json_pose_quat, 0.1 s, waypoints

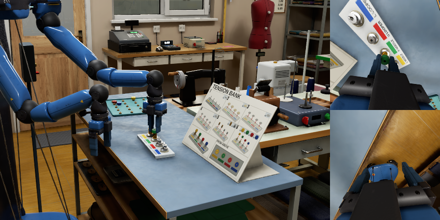R 556 -139 47, 0 0 -100, 0 -100 0, 94. L 693 91 71, 0 0 -100, -99 11 0, 24. Base. Camera 1311 -1420 652, -34 90 -29, 93 36 1
{"right": {"position": [0.556, -0.139, 0.047], "rotation": [0.000, 1.000, 0.000, 0.000], "gripper": 0.094}, "left": {"position": [0.693, 0.091, 0.071], "rotation": [0.000, 0.668, -0.744, 0.000], "gripper": 0.024}, "base": [0.000, 0.000, 0.000]}

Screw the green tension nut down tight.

{"left": {"position": [0.693, 0.091, 0.072], "rotation": [0.000, 0.578, -0.816, 0.000], "gripper": 0.012}}
